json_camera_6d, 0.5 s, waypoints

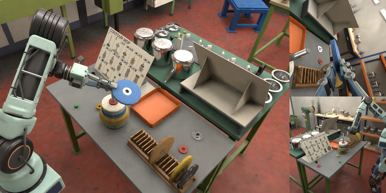R -144 -43 1051, 94 30 17, 31 -53 -79, 11. Base. Camera 1046, 4 -70 -71
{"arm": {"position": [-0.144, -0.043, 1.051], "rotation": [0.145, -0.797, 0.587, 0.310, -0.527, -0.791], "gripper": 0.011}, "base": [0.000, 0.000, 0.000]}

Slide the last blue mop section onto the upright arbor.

{"arm": {"position": [-0.223, -0.083, 1.106], "rotation": [0.029, -0.708, 0.706, 0.040, -0.705, -0.708], "gripper": 0.000}, "base": [0.000, 0.000, 0.000]}
